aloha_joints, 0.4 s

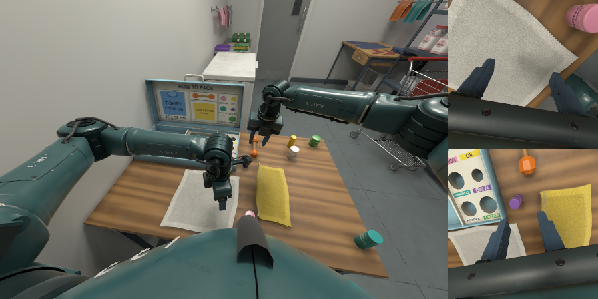R joints 92 19 -99 75 -88 74 56, 559 -56 165, 11 9 -99, 0 -100 -10, 40. L joints 75 28 -91 116 -106 89 18, 350 60 103, 1 1 -100, -94 -33 -1, 79. Torso joints 426. Base. Head 8 45. Camera 110 11 556, 70 10 -71, 14 -99 0
[1.305, 0.489, -1.597, 2.032, -1.858, 1.554, 0.319, 0.72, 1.611, 0.325, -1.735, 1.302, -1.536, 1.292, 0.985, 0.37, 0.426, 0.000, 0.000, 0.000, 0.140, 0.785]

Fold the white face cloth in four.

[1.322, 0.629, -1.551, 2.210, -1.828, 1.572, 0.662, 0.58, 1.608, 0.252, -1.726, 1.301, -1.544, 1.277, 1.061, 0.37, 0.425, 0.000, 0.000, 0.000, 0.142, 0.785]
